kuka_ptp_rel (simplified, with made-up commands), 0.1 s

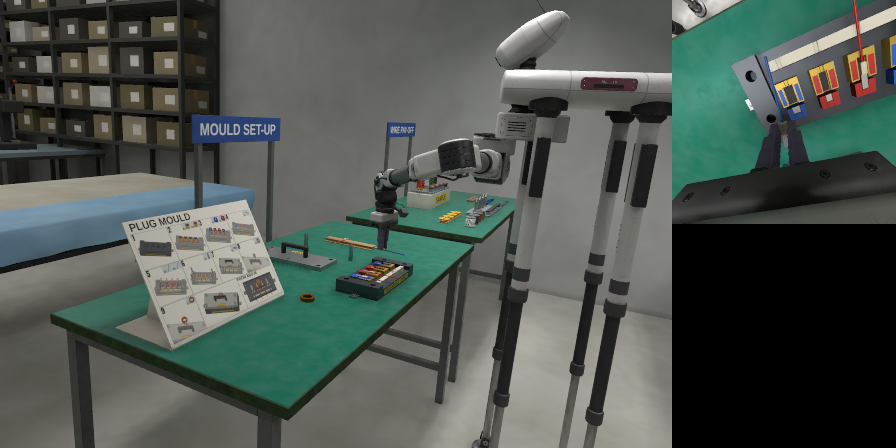R joints -80 99 106 135 95 72 -34, 564 88 95, 0 -1 -100, 35 94 -1, 11. Torso joints 685. Base. Camera 268 1665 523, 28 -94 -22, -95 -29 6

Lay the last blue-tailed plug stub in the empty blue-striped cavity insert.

PTP_REL {A1 -2.00, A2 -0.14, A3 1.10, A4 0.61, A5 1.39, A6 -0.66, A7 -1.14}
GRIP(0.4)
